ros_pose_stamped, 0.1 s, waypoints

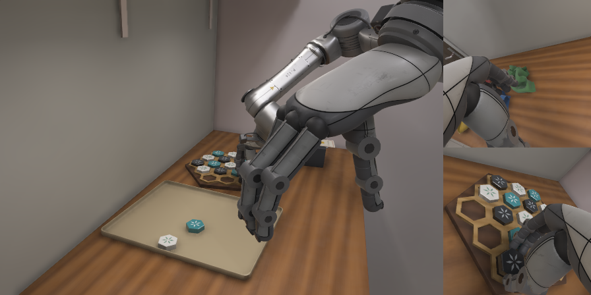R 383 -677 40, 0 0 -100, 6 -100 0, 37, tips 14 23 134, 26 76 135, 7 77 136, -11 46 62. L 613 5 351, 0 0 -100, -100 0 0, 104, tips 9 10 133, 25 -112 135, 6 -113 135, -11 -113 131. Base. Camera 793 254 514, -31 -88 -36, -95 32 4
right_pose: {position: {x: 0.3827, y: -0.6769, z: 0.0397}, orientation: {x: 1.000, y: 0.028, z: 0.000, w: 0.001}}
right_gripper: {position: 0.0373}
right_thumb: {thumb_x: 0.0140, thumb_y: 0.0228, thumb_z: 0.1339}
right_index: {index_x: 0.0258, index_y: 0.0760, index_z: 0.1355}
right_middle: {middle_x: 0.0071, middle_y: 0.0766, middle_z: 0.1356}
right_ring: {ring_x: -0.0115, ring_y: 0.0457, ring_z: 0.0621}
left_pose: {position: {x: 0.6133, y: 0.0047, z: 0.3507}, orientation: {x: 0.707, y: -0.707, z: -0.002, w: 0.000}}
left_gripper: {position: 0.1037}
left_thumb: {thumb_x: 0.0088, thumb_y: 0.0099, thumb_z: 0.1331}
left_index: {index_x: 0.0249, index_y: -0.1124, index_z: 0.1349}
left_middle: {middle_x: 0.0065, middle_y: -0.1126, middle_z: 0.1353}
left_ring: {ring_x: -0.0113, ring_y: -0.1132, ring_z: 0.1313}
base: {forward: 0.0000, left: 0.0000, turn_left: 0.000}

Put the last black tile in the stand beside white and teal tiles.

right_pose: {position: {x: 0.3832, y: -0.6771, z: 0.0352}, orientation: {x: 1.000, y: 0.028, z: 0.000, w: 0.001}}
right_gripper: {position: 0.0386}
right_thumb: {thumb_x: 0.0141, thumb_y: 0.0223, thumb_z: 0.1339}
right_index: {index_x: 0.0259, index_y: 0.0769, index_z: 0.1355}
right_middle: {middle_x: 0.0071, middle_y: 0.0775, middle_z: 0.1355}
right_ring: {ring_x: -0.0115, ring_y: 0.0457, ring_z: 0.0620}
left_pose: {position: {x: 0.6136, y: 0.0047, z: 0.3513}, orientation: {x: 0.707, y: -0.707, z: -0.001, w: 0.000}}
base: {forward: 0.0006, left: 0.0001, turn_left: 0.001}
